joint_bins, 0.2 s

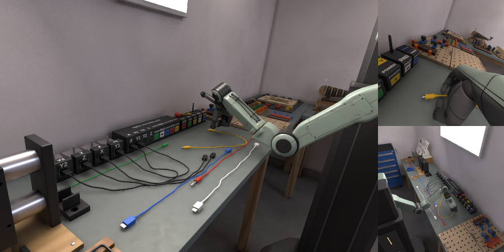R joints 88 37 85 -40 -108 84, -21 -649 28, -1 -24 -97, -100 7 -1, 8, tips 22 37 129, 24 76 130, 8 52 90, -13 48 80. Torso joints 468. Base. Camera 1017 -127 425, -78 -53 -33, -58 81 9

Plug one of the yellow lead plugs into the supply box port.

128 128 129 129 129 125 12 128 130 128 128 126 128 128 128 128 128 128 128 128 128 128 128
